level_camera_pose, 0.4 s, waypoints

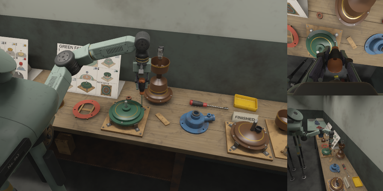R -3 709 914, -1 100 -1, 100 1 -7, 30. Base. Camera 934, 0 65 76, 100 -1 0
R499677479499600499600501493030 B500500500

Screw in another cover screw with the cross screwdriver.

R500678479500600500563500422021
